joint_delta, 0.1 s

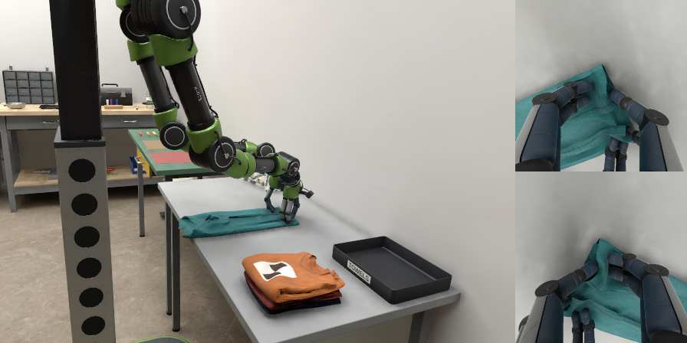R joints -24 17 64 11 -43 163, 577 10 817, -1 -1 -100, -82 -58 1, 14, tips 0 -14 142, 12 17 144, -12 17 144. L joints -10 11 74 19 -48 150, 578 110 819, 0 0 -100, 85 -53 0, 27, tips 0 22 146, 12 -22 146, -12 -22 146. Torso joints 733. Base. Camera -106 -1180 1372, 40 88 -27, 92 -40 5

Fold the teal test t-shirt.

R502494504503502497492t500504500i500495500m500495500 L502494500505505494493t500495500i500504501m500503501 B500500500
